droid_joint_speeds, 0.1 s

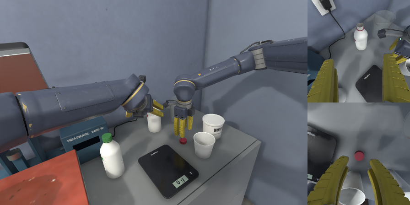R joints 72 65 -93 113 -131 89 -156, 482 -389 70, 0 0 -100, 0 -100 0, 53. L joints 86 4 -100 97 -146 55 -140, 591 -243 218, 41 -60 -69, -83 -56 0, 110. Camera 198 149 532, 59 -68 -44, -78 -62 -7

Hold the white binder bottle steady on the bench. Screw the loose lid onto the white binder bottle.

[0.00, 0.00, 0.00, 0.00, 0.00, 0.00, 0.00, 0.53, -0.62, -0.19, 0.23, -0.69, -0.40, -0.90, -0.12, 0.00]
